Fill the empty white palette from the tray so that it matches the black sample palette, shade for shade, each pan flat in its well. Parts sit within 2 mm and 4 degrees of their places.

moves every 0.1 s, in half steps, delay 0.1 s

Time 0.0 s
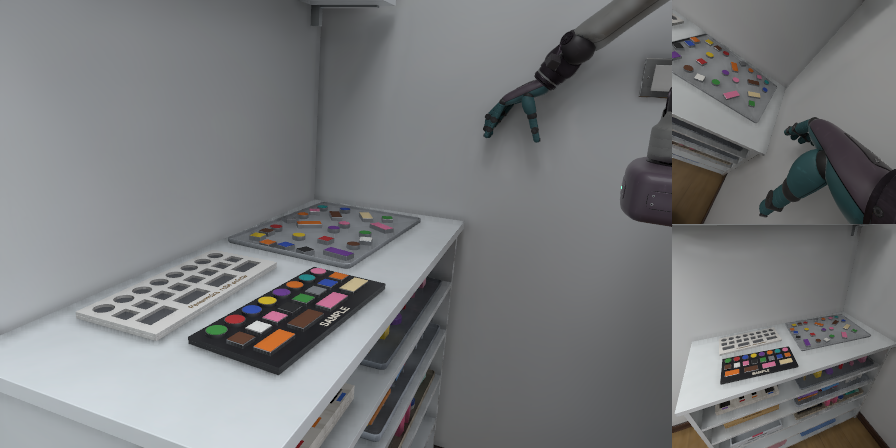C515 R607528580500600500415500553096t515488623i521606624m504606625r487607622l472604602e678423515

hold
B502504500
B506514500
B511528500
R496498494 B517541500
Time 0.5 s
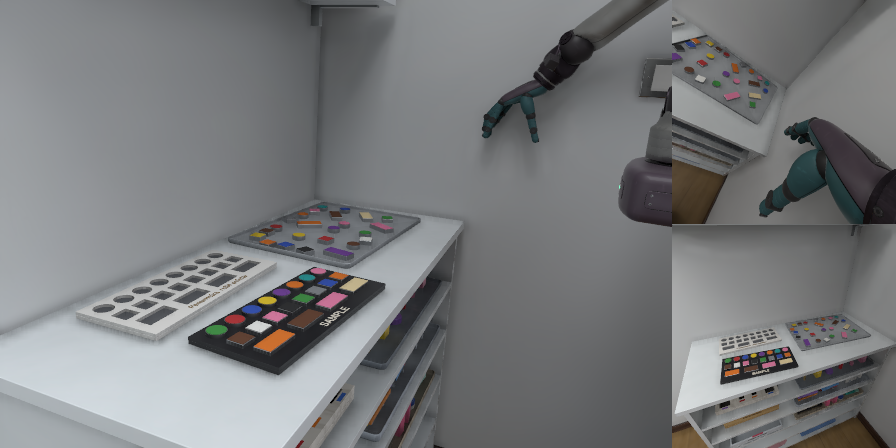C515 R603528577500600500415500553096t515488623i521606624m504606625r487607622l472604602e673423511

B521551500
B524557500
R498500500 B524558500
B523555500
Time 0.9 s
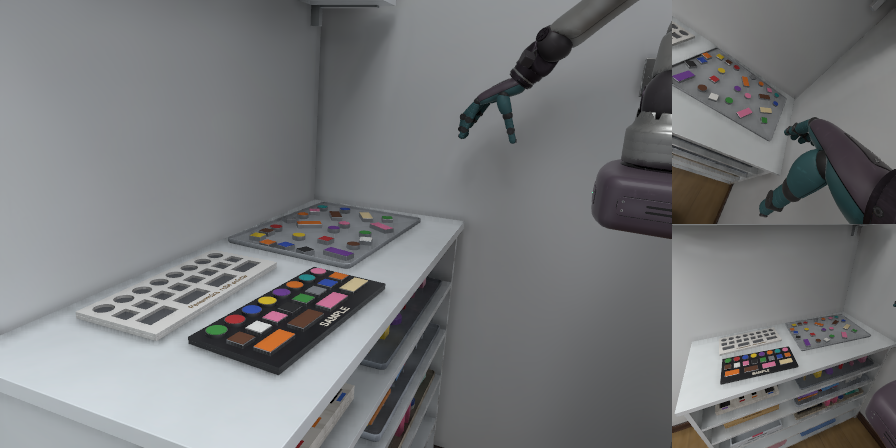C515 R583528563500600500415500553096t515488623i521606624m504606625r487607622l472604602e654423497

B520548500
B515537500
B510524500
B504511500
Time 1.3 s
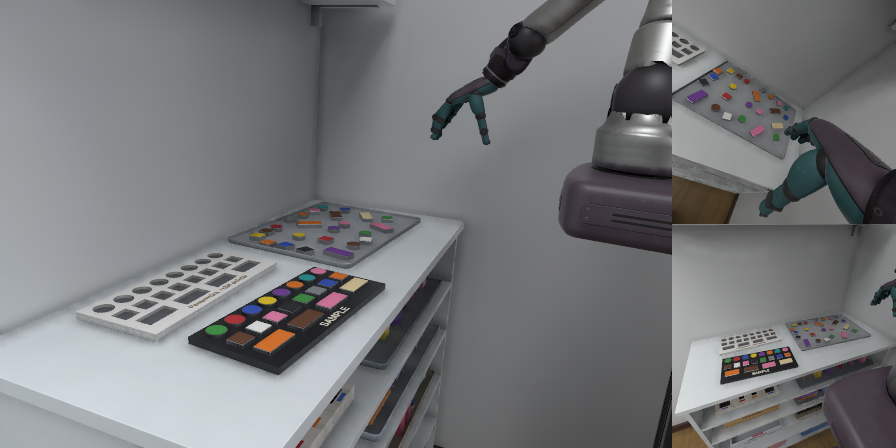C515 R568528552500600500415500553096t515488623i521606624m504606625r487607622l472604602e639423487

hold
hold
hold
hold
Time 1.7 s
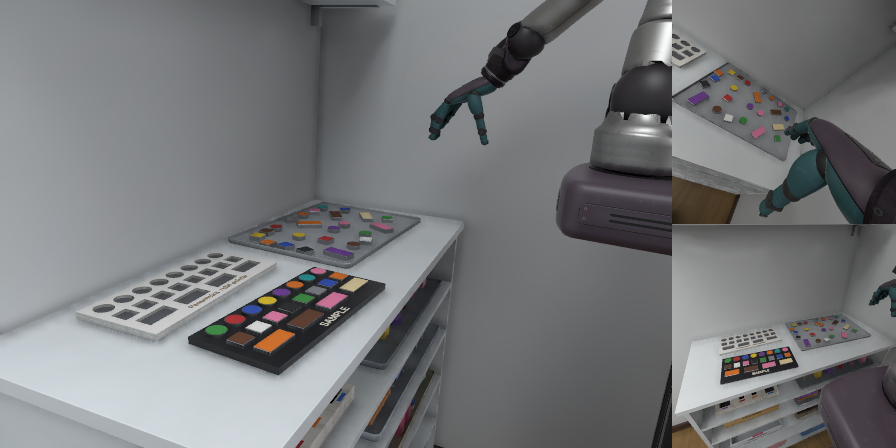C515 R568528552500600500415500553096t515488623i521606624m504606625r487607622l472604602e639423487

hold
R500502498
R502510500e500512500
R502524500e500526500
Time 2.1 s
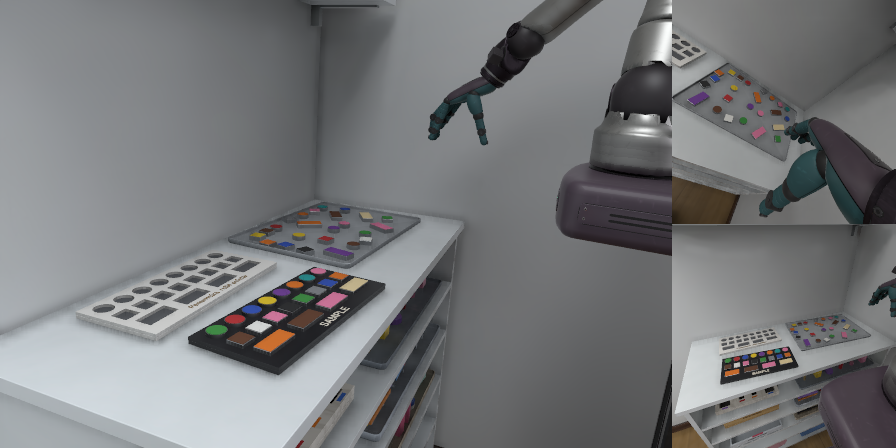C515 R568528552500600500415500553096t515488623i521606624m504606625r487607622l472604602e639423487

R502540500e500542500
R500554498e500552504
R500564498e501556508
R500562498e500556506
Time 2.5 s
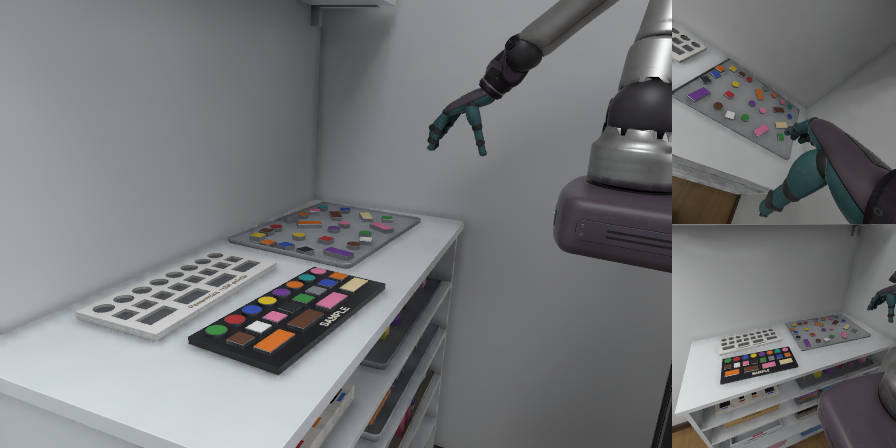C515 R568537552500600500415500553096t515488623i521606624m504606625r487607622l472604602e639431487

R502556500e500554502
R500552498e500554500
R500552498e500554500
R500552498e500554500
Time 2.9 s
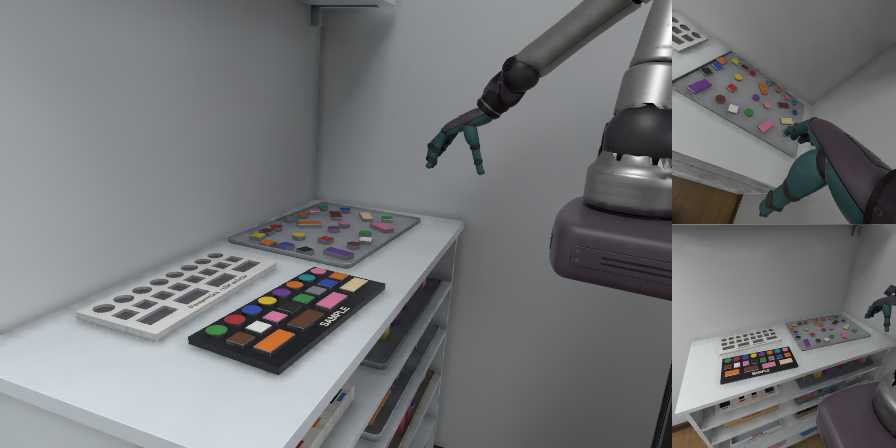C515 R568546552500600500415500553096t515488623i521606624m504606625r487607622l472604602e639441488

R500552500e500554500
R500554500e500554500
R500552500e500554500
R502552498e500554498
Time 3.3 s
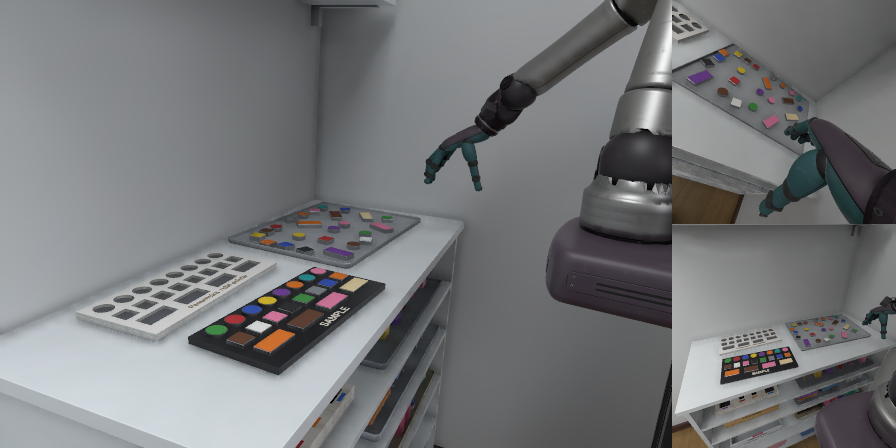C515 R568556552500600500415500553096t515488623i521606624m504606625r487607622l472604602e639450488

R502552498e500554498
R502554498e500554500
R500550500e500552498
R500540500e499550490
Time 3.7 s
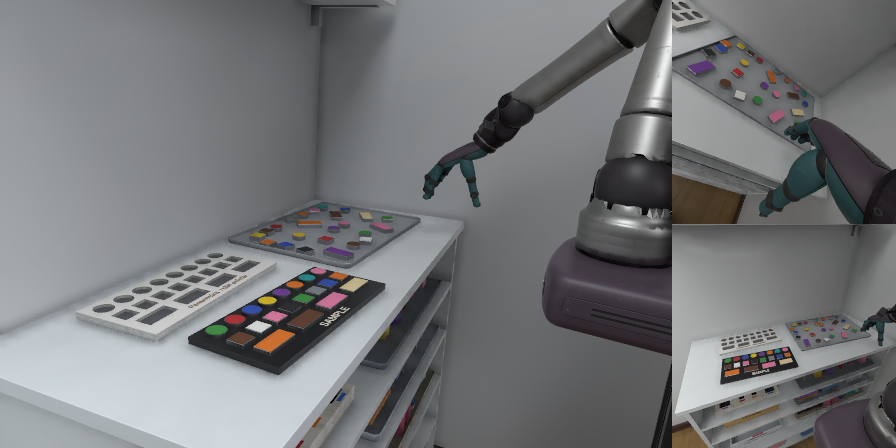C515 R568565552500600500415500553096t515488623i521606624m504606625r487607622l472604602e639459488

R500524500e499534490
hold
hold
hold
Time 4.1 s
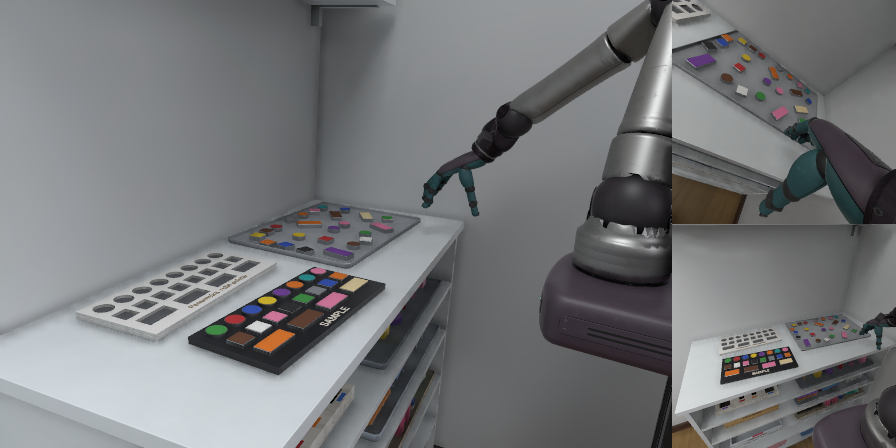C515 R568568552500600500415500553096t515488623i521606624m504606625r487607622l472604602e639463486

hold
Ri499500500m500493500r500499500
Ri497500500m500467494r500480501l501492504
Ri495500500m501445473r501448487l503463506
Ri495500500m502450457r502438457l507439486
Rm502473461r502459447l506447460
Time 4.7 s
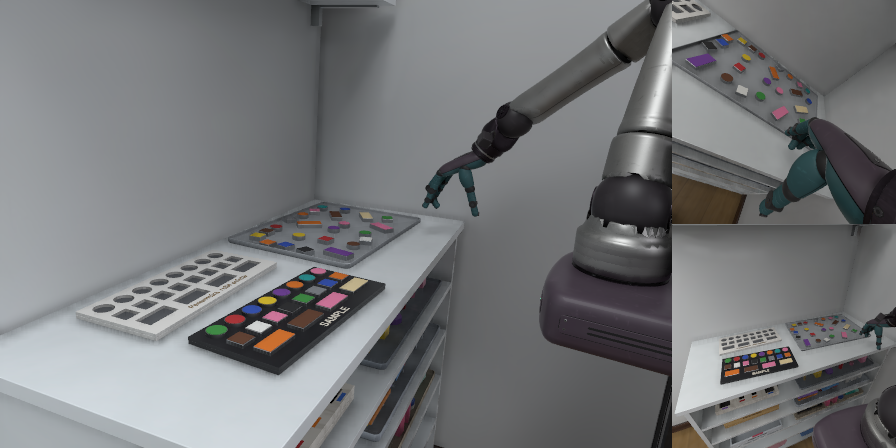C515 R568568552500600500415500553079t515488623i517605624m504559609r488567616l474579609e639463487

Rl504474456
Rm500498493r501499488l500496474
Rm500499495r500500498l500500492
Rr500500498l501500498
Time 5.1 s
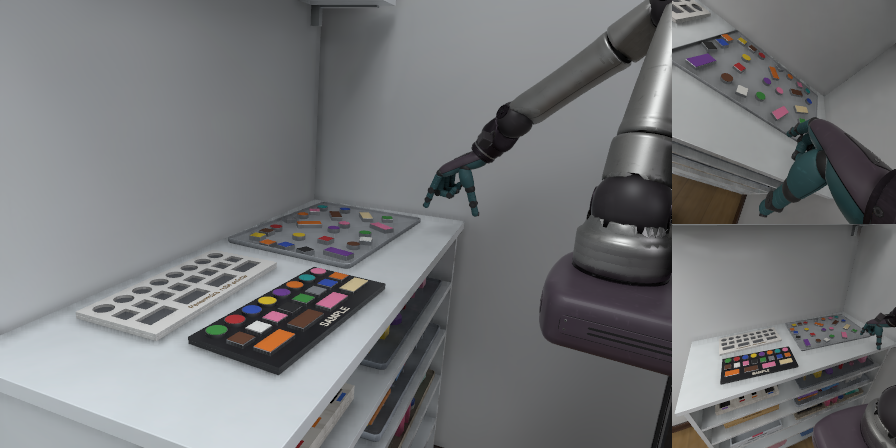C515 R568568552500600500415500553072t515488623i515605624m506544578r490540570l478539564e639463487

Rr500501497l500501497
Rm500500499r500500498l500501497
Rr500500498l500500498
Rl501500499
R494500498t500508502i500486502
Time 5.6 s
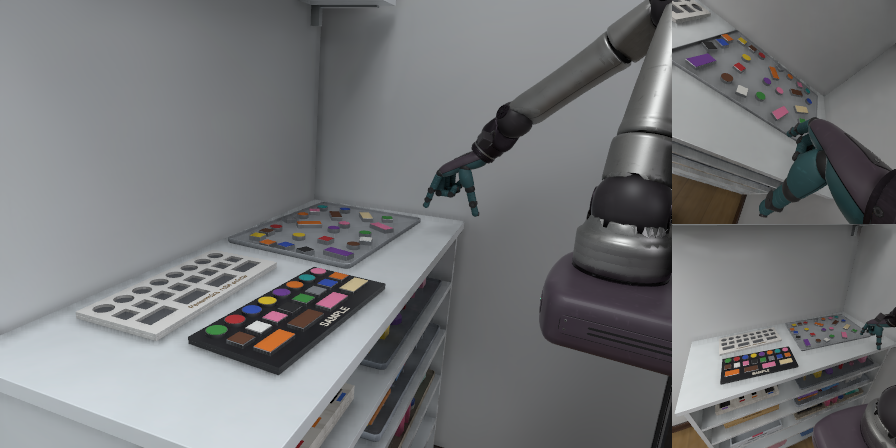C515 R568568552500600500415500553072t515488623i515605624m506543575r490540566l479539560e639463487

R470502496t500512502i500483502
R439504495500498500500t500512501i500485501
R401508494t500511500i500489500
R375512494500496500500t500509500i500489500
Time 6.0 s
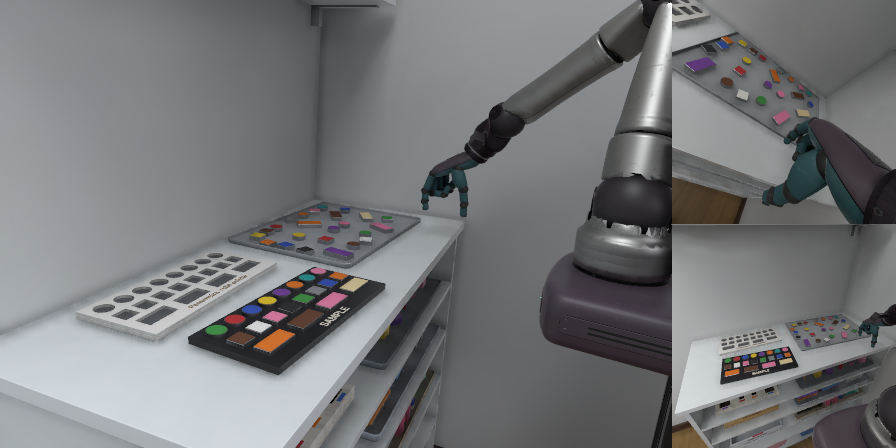C515 R560569552500600500415500552048t515502625i515586626m506543575r490540566l479539560e633463490

R361512493t500510500i500489500
R357512492500496500500t500510500i500490500
R357512492502496500500t500509500i500495500
R357512492t500509500i500497500
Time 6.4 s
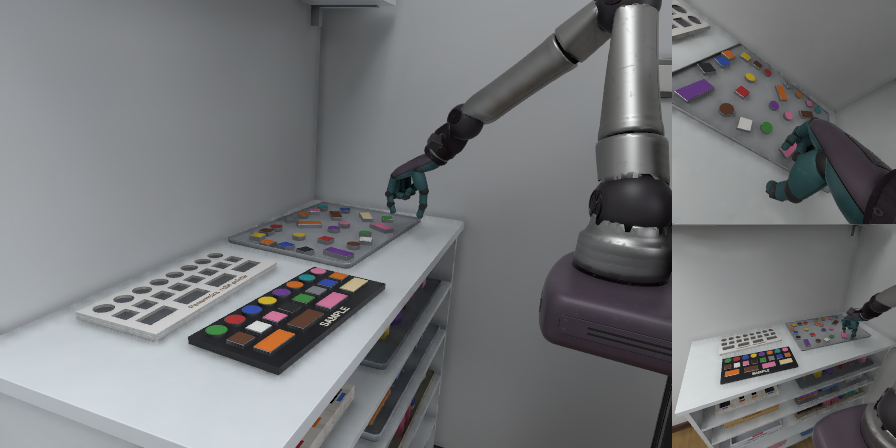C515 R536571551500600499414501551030t515514625i515574626m506543574r490540566l479539560e616465497

R357512492502496502500t500499499i500496499l500500499
R357512492t500510498i501485497m500500498r500500498l500500498
R359514492500496502500t500501500i500499500m500501500r500499500l500500499
R359514492500496500500t501512499i501492499m500500499r500500499l500500499
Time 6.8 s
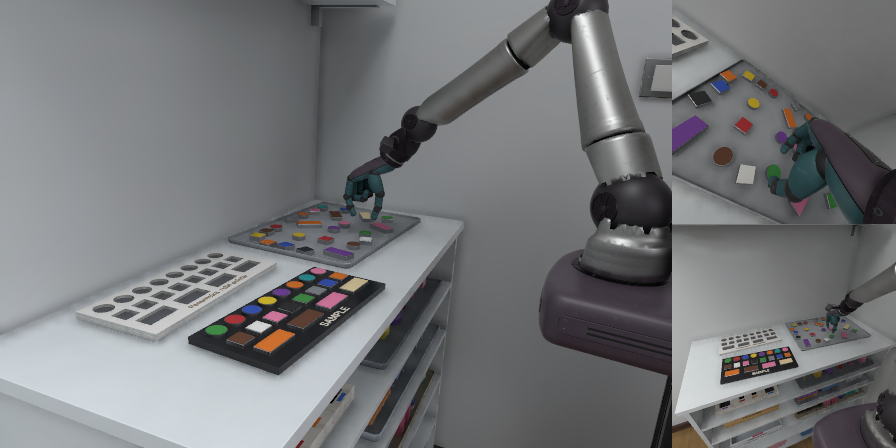C515 R512573550500600499413500549018t515521624i516565624m506543573r490540565l479539559e597469501

R359514492502496500500t500500501i499507501m500500501r500500501l500500501
R359516492502496500500
R359516492i499507501
R363518493500498502500
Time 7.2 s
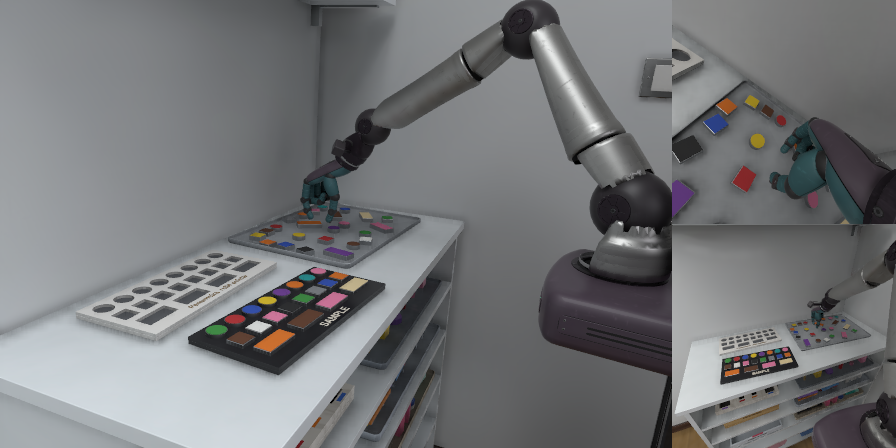C515 R487576549501600499412501547021t515522625i515572625m506543574r490540566l478539560e578478502

R373516494500496502500
R391516495
R417514497
R444510497502498502500
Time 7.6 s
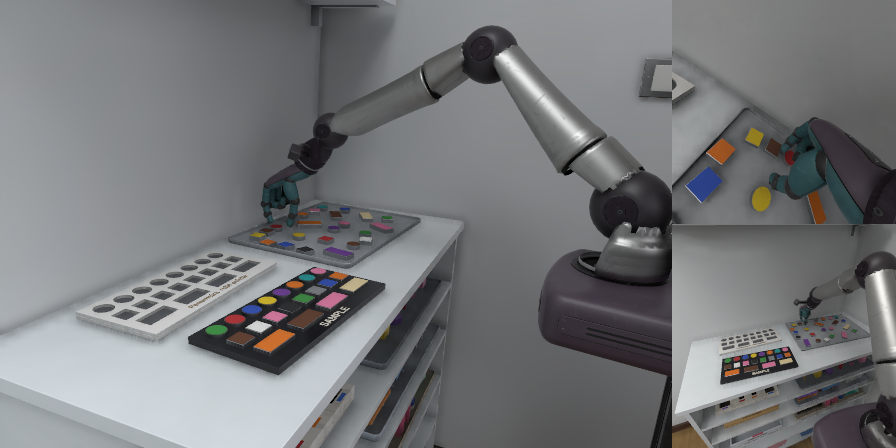C515 R467579548501600499411501545022t515521625i515573626m506543574r490540566l478539560e564489503

R472506498
hold
hold
R502498500
hold
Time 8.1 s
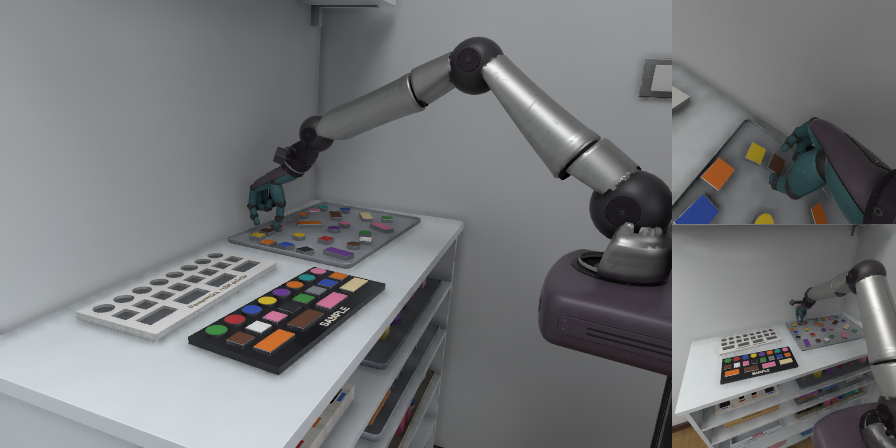C515 R464580548500600500410500545022t515521625i515573626m506543574r490540566l478539560e562491502

hold
hold
hold
R504496502
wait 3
R502508502500502500500
R500518504500504500500
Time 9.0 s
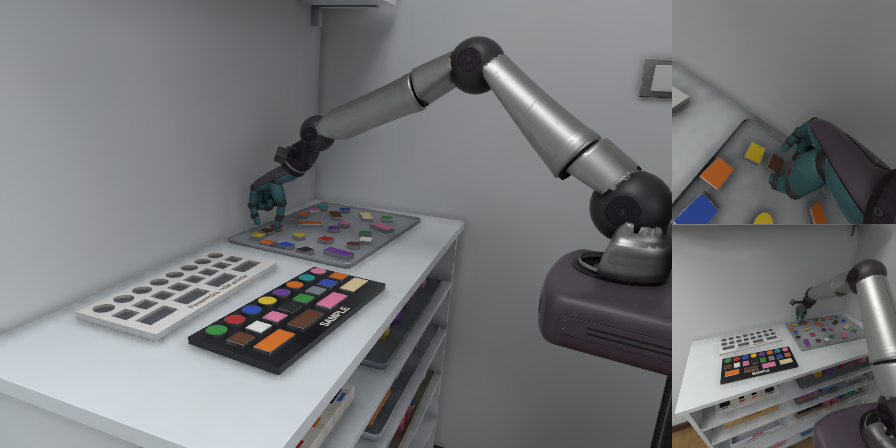C515 R464580548500600500410500545022t515521625i515573626m506543574r490540566l478539560e562491502

R500524504
R500520502t500508500i500494500
R502512500
R502506498i500494500
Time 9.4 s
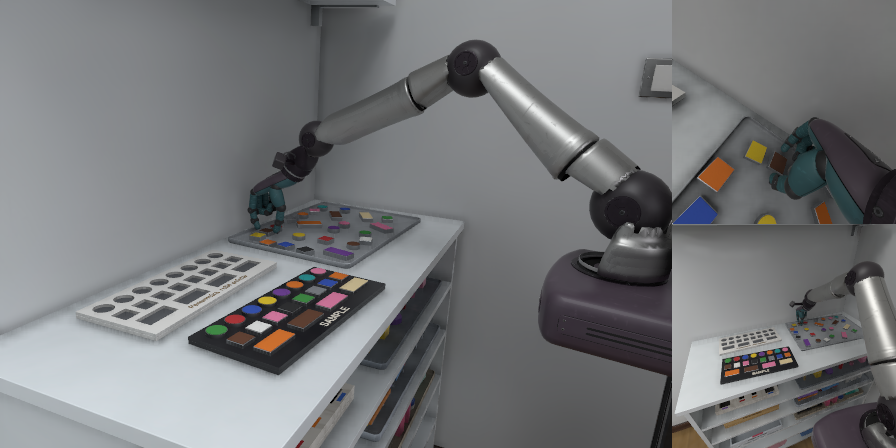C515 R464584549500600500411500546017t515525625i515570626m506543574r490540566l478539560e560493503

Rt500506500i500494500
Rt500504499i500495499
R502500500t501508497i501491497m500500498r500500498l501500498
Rt501512496i502488496m500500497r500500497
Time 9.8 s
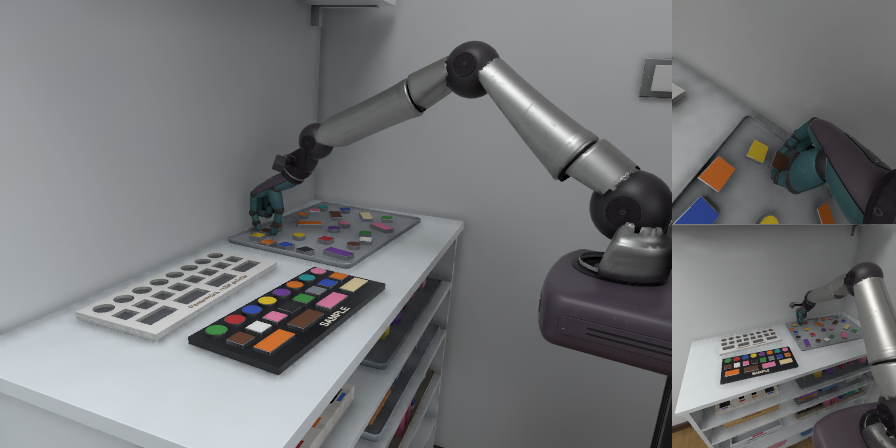C515 R464584549500600500411500546012t515528625i515567626m506543574r490540566l479539559e560493503

Rm500500497l501500497
Rm500500497r500500497
Rm500500497r500500497l501500497
Rm500500497r500500497
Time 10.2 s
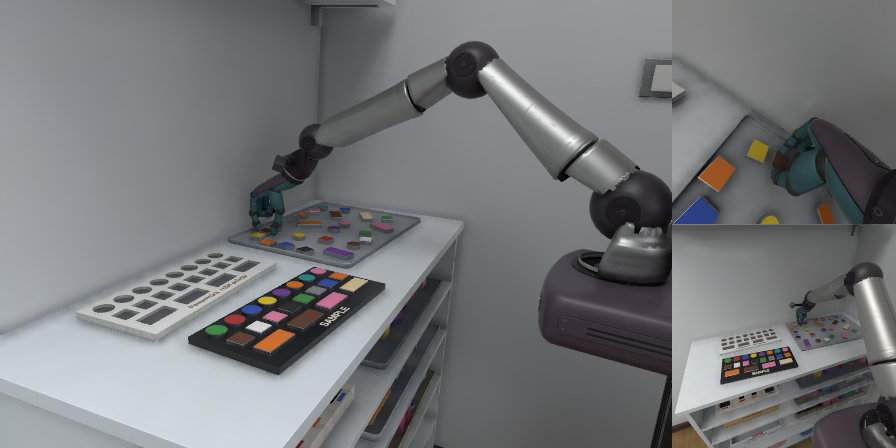C515 R464584549500600500411500546012t515528624i516566625m506544570r490540562l479539556e560493503

R502488500
R502470500m500500497r500501497l500500498
R499456488
R491452465m500500497r500501497l500500498
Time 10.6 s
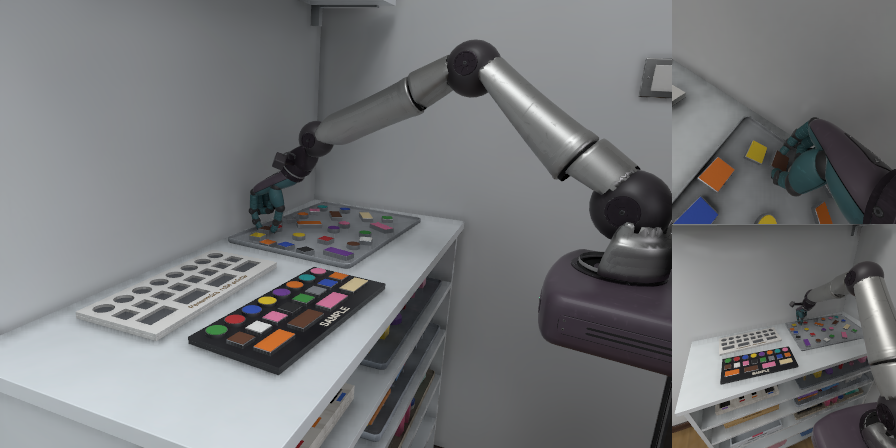C515 R464581549500600500411500546012t515528624i516566625m506544566r490540559l479540553e561491502

R480460433500498500500
R470466404m500501498r500501499l500501499
R464476385
R462484375500498500500
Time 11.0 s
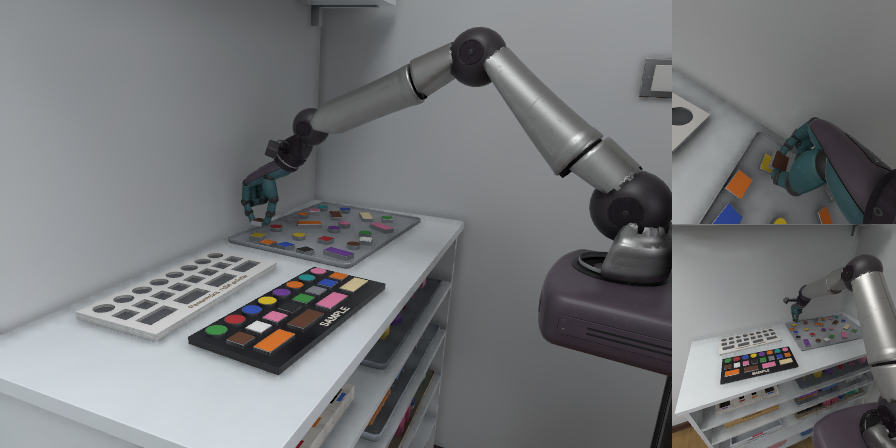C515 R459575535500600500411500545012t515528624i516566625m506544564r490541557l479540552e559486493

R461490371m500501499r499501499l500501499
R461494371500496500500
R461496373
R461498373
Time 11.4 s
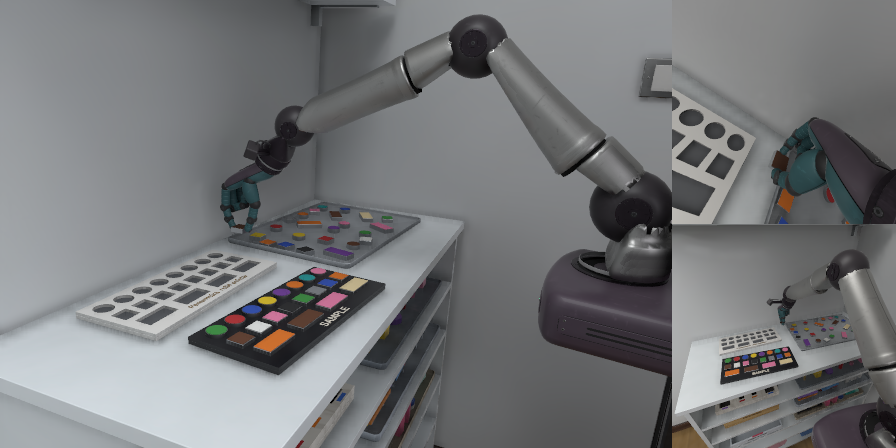C515 R452574513500600500410500544012t515528624i516566625m506545563r490542556l478541551e555484480

R461498373500498500500
R461498373
R461498373500496500500
R461498373e477518438
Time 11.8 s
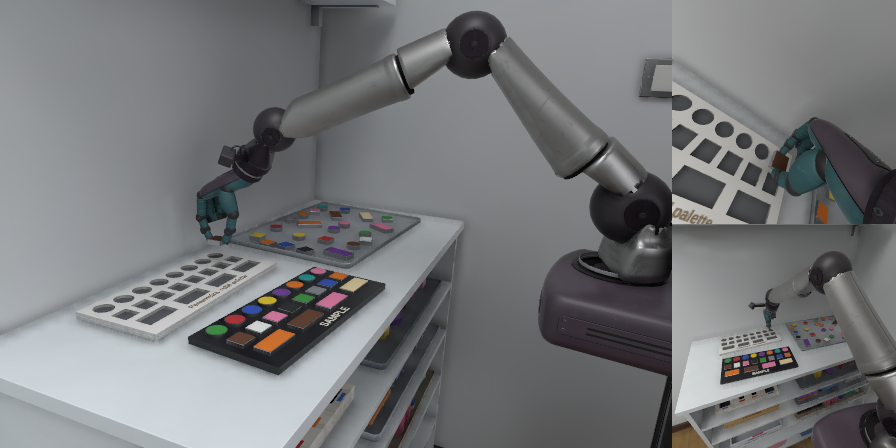C515 R445574492500600500410500543012t515528624i516566625m506545563r490542556l478541551e551485467

R461498373
R461498373500498500500
R461496373
R461498373500496500500
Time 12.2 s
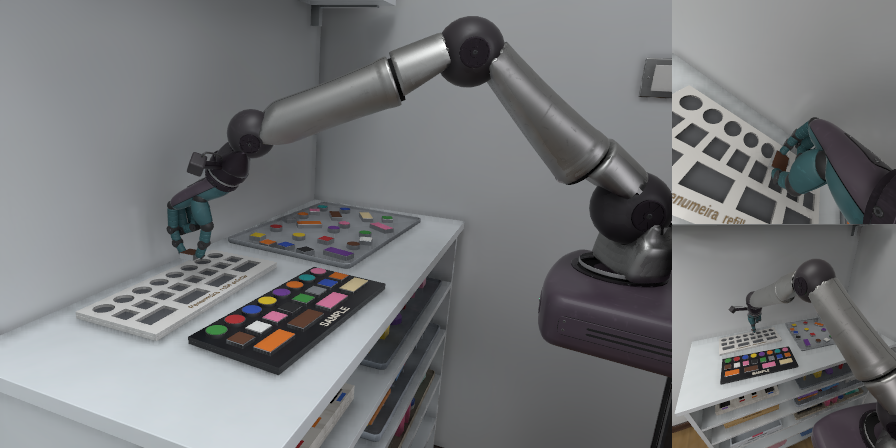C515 R438574470500600500409500541012t515528624i516566625m506545563r490542556l478541551e547489457

R461500373
R462506375
R464512379500498502500
R467520388
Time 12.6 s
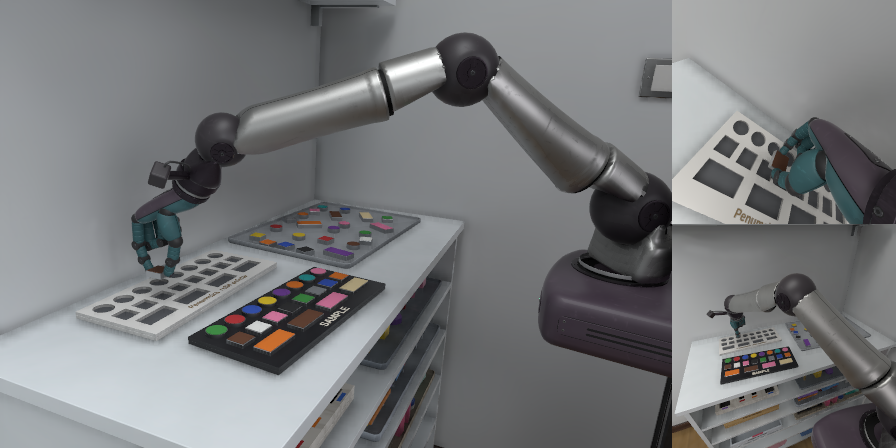C515 R431575449500600500408500540012t515528624i516566625m506545563r490542556l478541551e542497446

R474522408498498502500
R480522431498498500500
R488514457
R496508478
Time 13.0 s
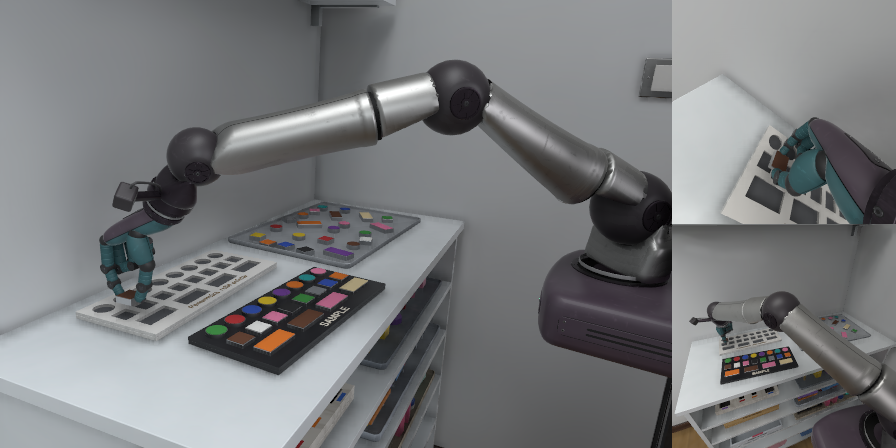C515 R426579435500600500408500539012t515528624i516566625m506545563r490542556l478541551e539505440

Rt502512497r500501500l500501500
hold
hold
R502502500500504500500
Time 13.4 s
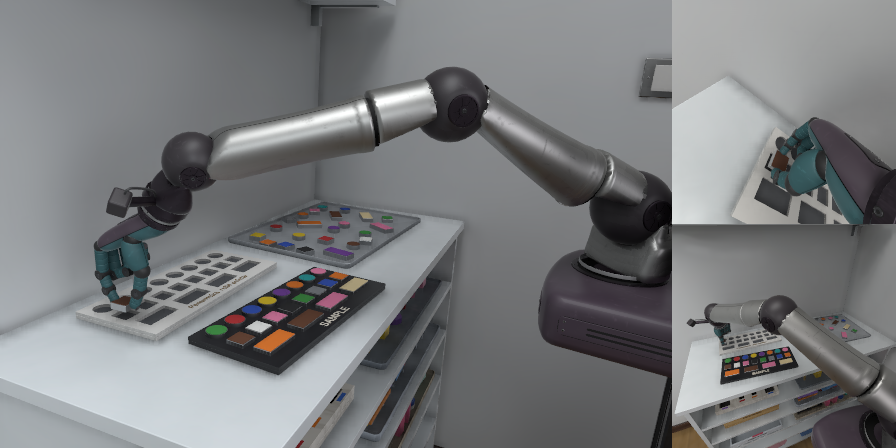C515 R426579434500600500408500539012t516528624i516566625m506545563r490543556l478542551e538506439

R502508500500506500500
R502510500
R504508500
R502502500500502502500
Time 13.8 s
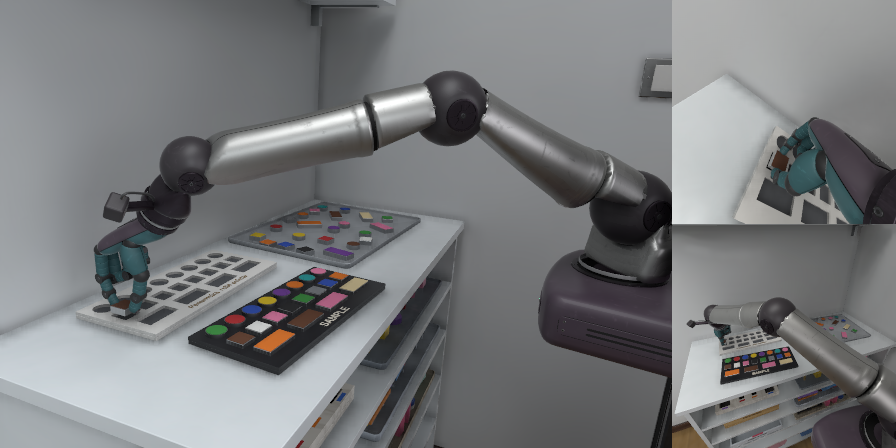C515 R426581434500600500409500541012t516528624i516566625m506545563r490543556l478542551e538507439

hold
R502498502
hold
R504498502
hold
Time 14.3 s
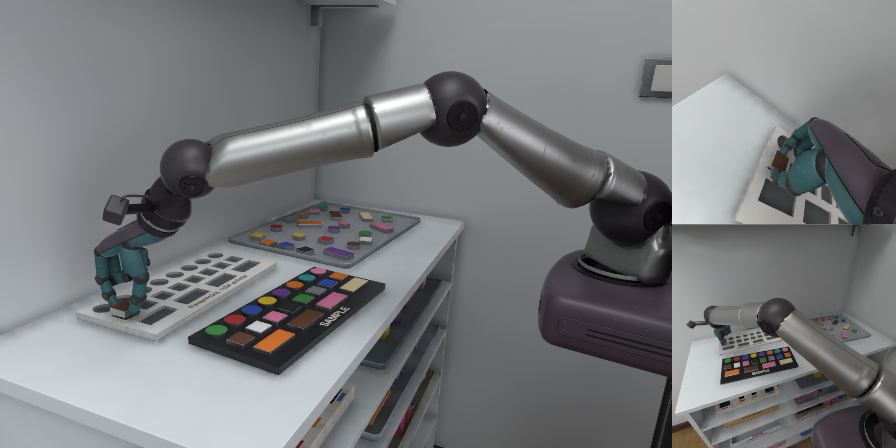C515 R426581434500600500409500542012t516528624i516566625m506545563r490543556l478542551e538507438

hold
R502500502500498500500
R504504504t501509498i501492498
R504506504t500503499i500497499
R504504502500498500500t500499500i500501500
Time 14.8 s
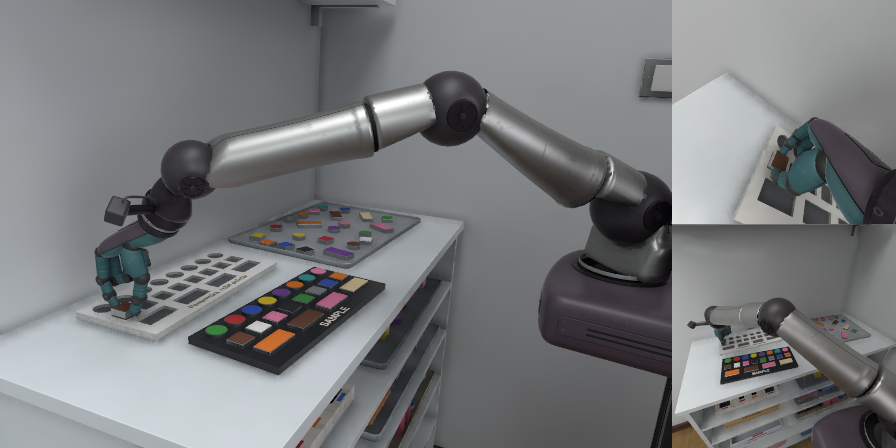C515 R426582434500600500409500541013t516528624i515567625m506545563r490543556l478542551e538507439

Rt500497500i500503500
Rt500497500i500503500
hold
hold
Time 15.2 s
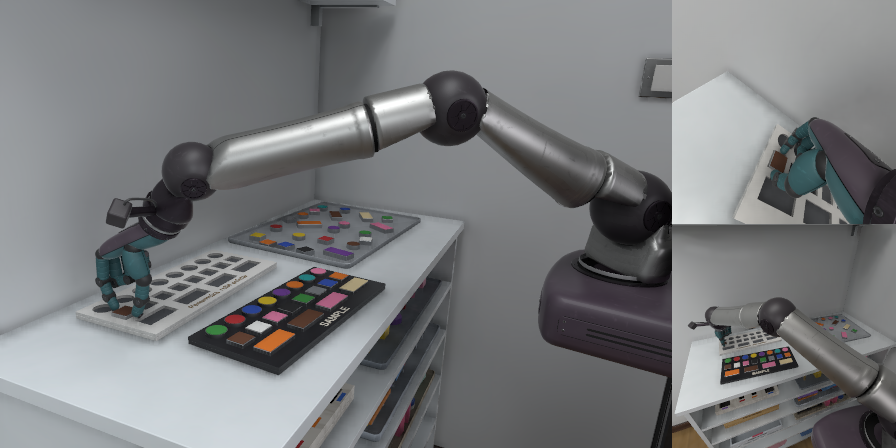C515 R426582434500600500409500541018t516524624i515570625m506545563r490543556l478542551e538507439

Ri500502500
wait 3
R502482502
R504466504t500496500i500503501m500499502r500499502l500499501
R520456520500498500500m500498506l501498503
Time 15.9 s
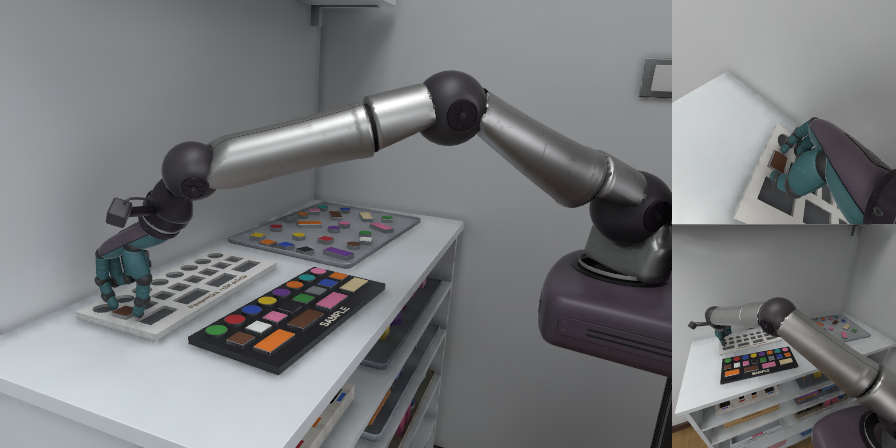C515 R426581435500600500409500541020t516524624i515572625m506545563r490542557l478542551e538506439

R539460541i500501500m500498507r500498506l501498506
R564470571500496500500m500499507r500499504l500499503
R582476592500494500500m500500505l500500502
R595484607500492500500m500501504r500500502l500500502
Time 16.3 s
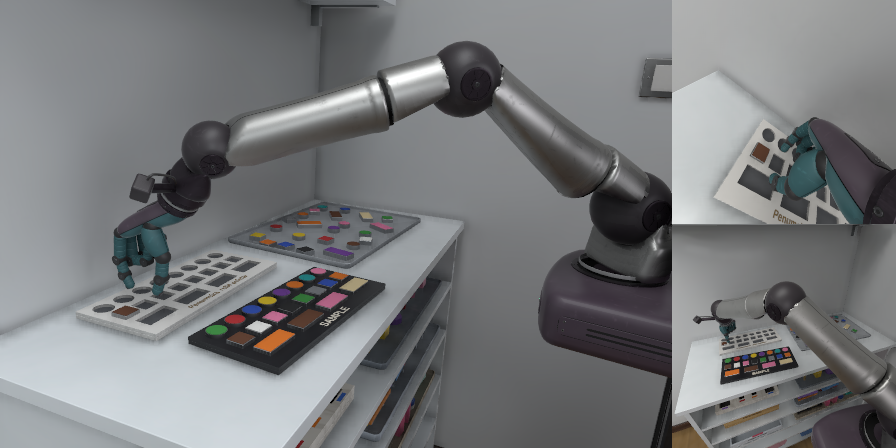C515 R434575444500600500408500539022t515521624i515573625m506543572r490541562l478540556e545493443

R599490608500492500500
R599494608500492500500m500500501r500500502
R597496608500494500500r500500502l501500501
R597498608500494498500r500500502l501500501
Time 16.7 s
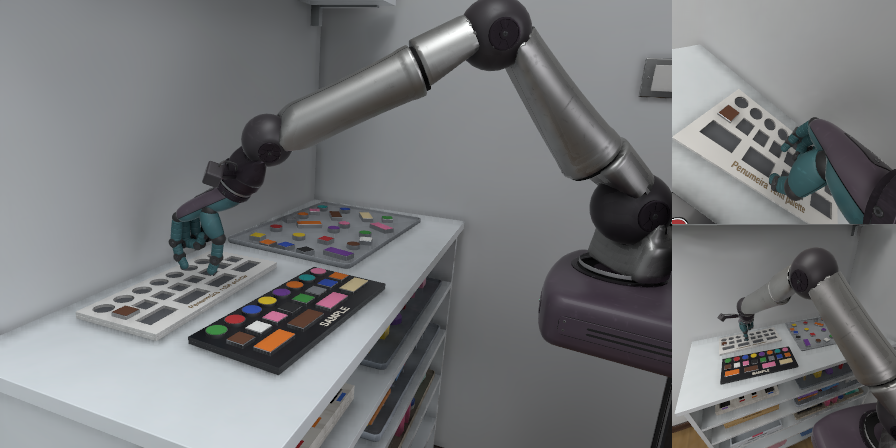C515 R451574462499600500406499534022t515521624i515573625m506543574r490541564l478540558e556479453

R597498608500494498500r500500502
R599498608500492498500l500499501
R597498608500492500500
R597498608500492500500
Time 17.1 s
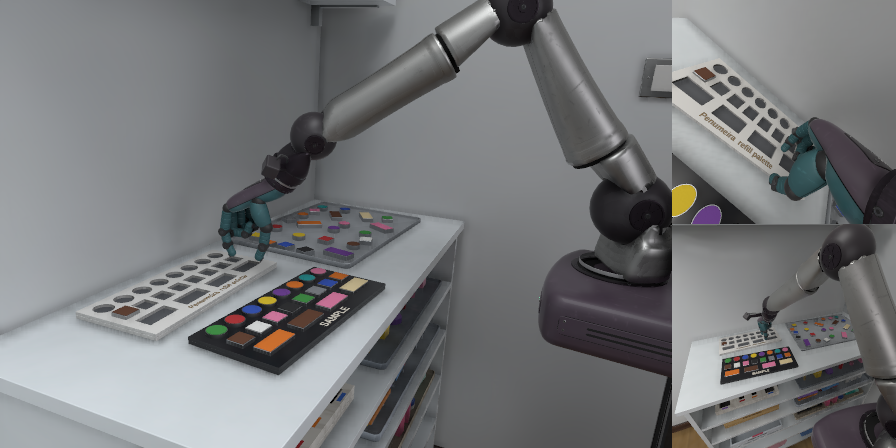C515 R467574481500600500405500531022t515521624i515573625m506543574r490541566l478539559e566471465

R597498608500494500500
R597498608500494500500
R597498608500494500500
R597498608500492500500
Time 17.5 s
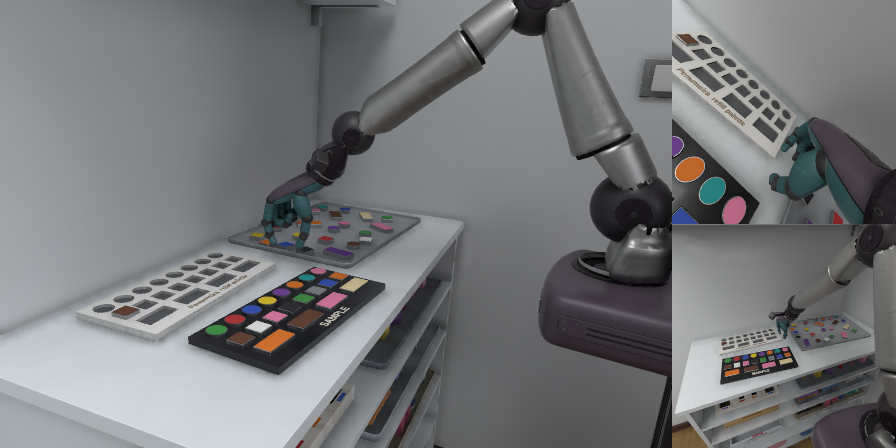C515 R483574499500600500404500527022t515521624i515573625m506543574r490541566l478539559e578467479

R597498610500492500500
R599498610498492500500
R599500610498494500500
R597504610498494500500
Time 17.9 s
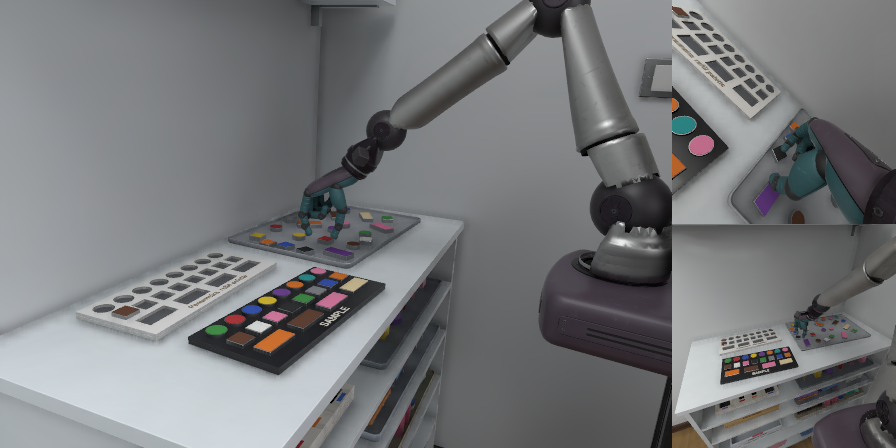C515 R499574517500600500403500522022t515521624i515573625m506543574r490541566l478539559e593467495

R597508608500494500500
R591518601500492498500
R580526590e578540574
R562528569500494500500e561538561
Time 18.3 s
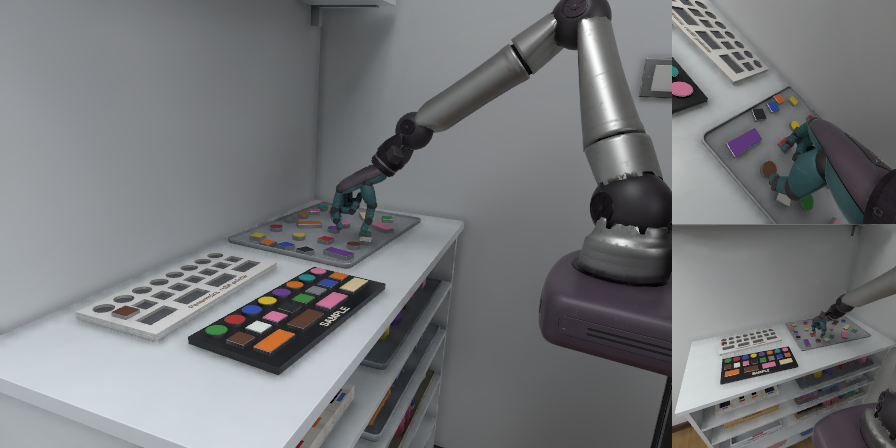C515 R515576534500600500402500518022t515521624i515573625m506543574r490541566l478539559e608472508

R544524549
R526514526
hold
hold
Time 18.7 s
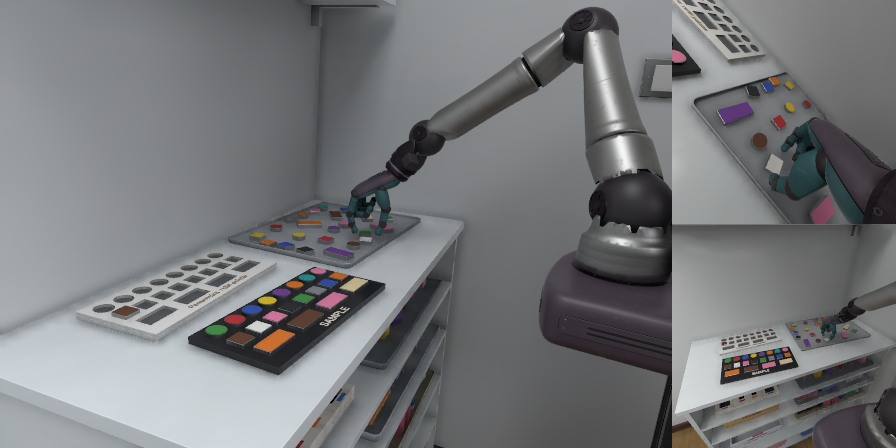C515 R520580541500600500401500517022t515521624i515573625m506543574r490541566l478539559e614476513

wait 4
R500500498
hold
hold
hold
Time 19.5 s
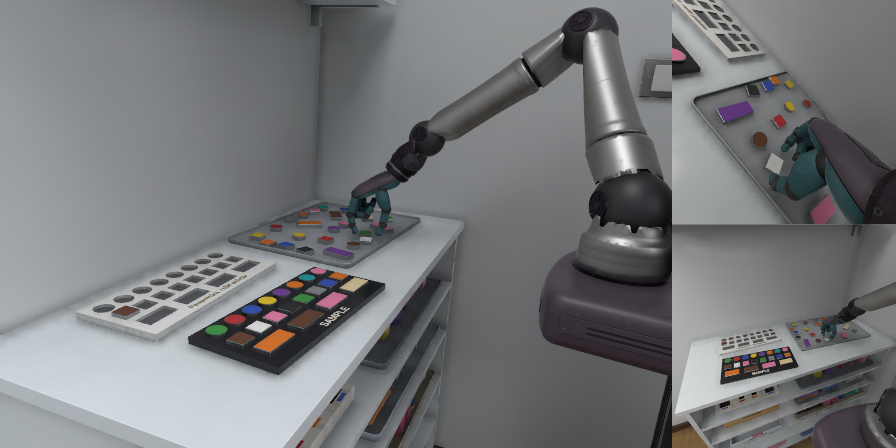C515 R520580541500600500401500517022t515521624i515573625m506543574r490541566l478539559e614476513

R502508498
R502518498
R502524498
R502522500t500505500i500496500
hold
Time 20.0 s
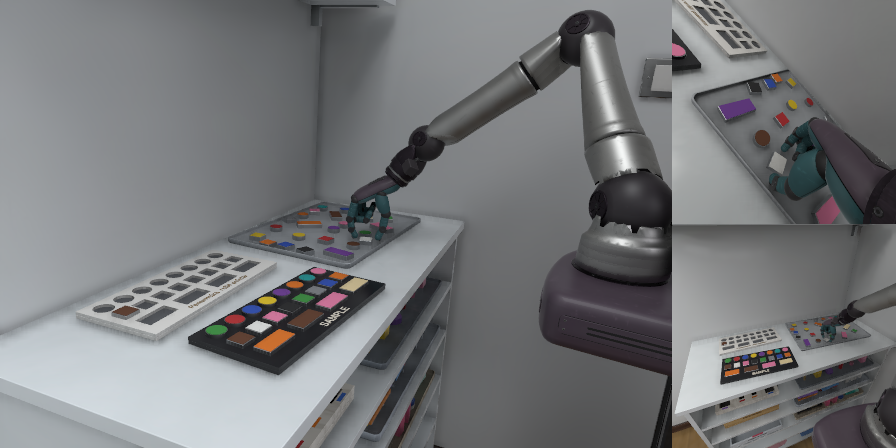C515 R520583541500600500401500517021t515522624i515572625m506543574r490541566l478539559e613477515

R500506498i500496500
R500502498t499504500i499495500
Rt499504500
Rt500504500i500495500
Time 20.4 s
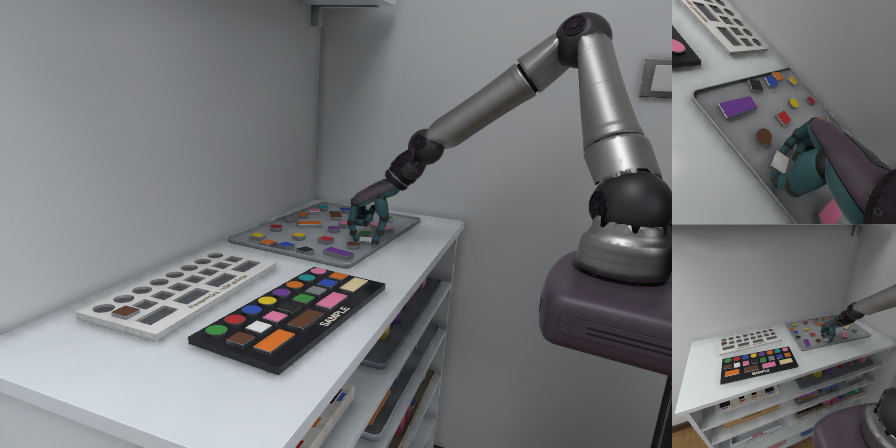C515 R520584541500600500401500517014t515527624i515567626m506543574r490541566l478539559e612477515

R502496500t501502499i501497499
R502482500t501506498i502493498m500500499r500500498l501500499
R500464496t501511497i502489497m500500497r500500497l501500497
R484452481
